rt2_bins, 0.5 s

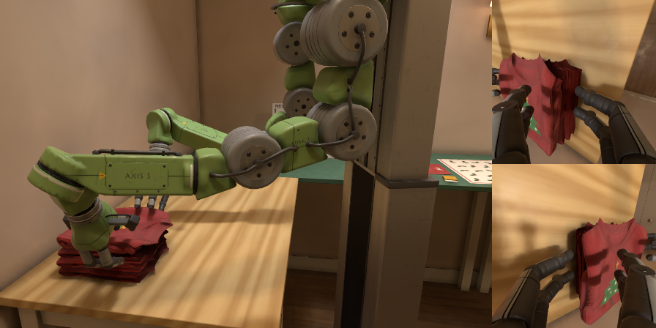R 483 -105 86, 8 49 -87, 14 86 50, 66, tips 19 -8 147, 18 74 147, -18 74 147, -18 -8 147. L 524 148 85, -8 -49 -87, 13 85 -50, 66, tips 18 8 146, 18 -73 147, -18 -74 147, -18 7 146. Base. Camera 293 826 467, -7 -96 -27, -100 7 -1

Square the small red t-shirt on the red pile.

0 127 128 133 128 128 128 121 128 128 128 128 128 128 128 128 128 128 128 128 127 128 133 128 128 128 121 128 128 128 128 128 128 128 128 128 128 128 128 128 128 128
